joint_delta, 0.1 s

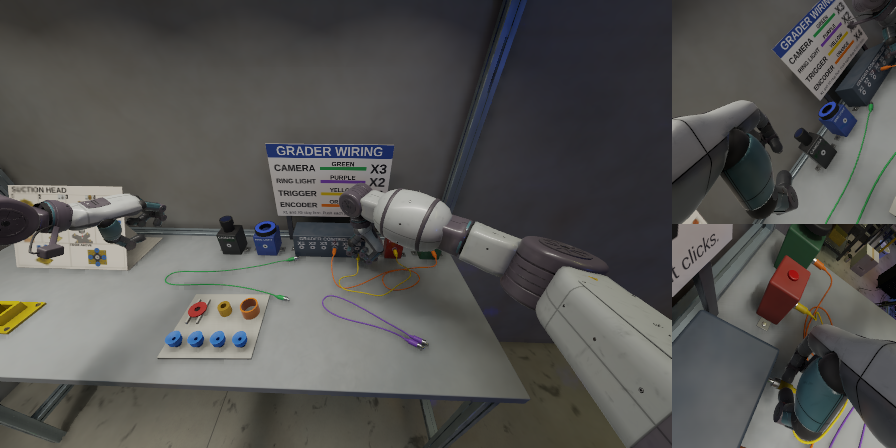R joints 92 24 -80 79 70 -102 149, 779 -51 918, -1 42 -91, -12 -90 -41, 0, tips 24 42 133, 28 69 135, 9 55 79. L joints 131 95 -114 112 85 -29 -11, 657 528 1121, 42 2 -91, -82 43 -37, 17, tips 24 -32 133, 25 -85 135, 8 -54 93. Torso joints 504. Base. Camera 187 3 1490, 82 3 -57, 4 -100 0

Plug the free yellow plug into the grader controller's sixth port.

R503493501483504496490501t502512495i502490495m500500500 L500500500500500500500499t500500500i500500500m500500500
